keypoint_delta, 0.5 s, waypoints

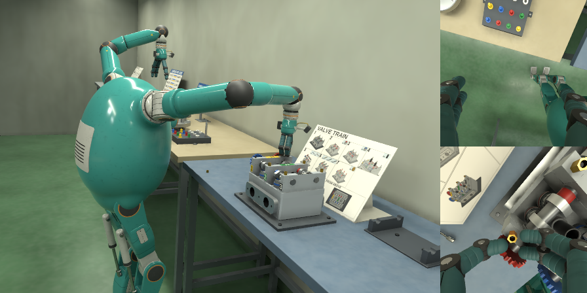R 286 369 1409, 0 100 0, -38 0 -93, 13, tips 0 -16 130, 12 15 131, -12 13 130. L -323 145 2108, 0 100 0, 59 0 -81, 126, tips 0 75 145, 12 -74 147, -12 -74 147. Base. Camera 1400, 2 24 97, 100 -7 0

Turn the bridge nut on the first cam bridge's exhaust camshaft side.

R525499495498499495502499503t500500500i500500500m500501500 L499500501500500499500500499 B500500500
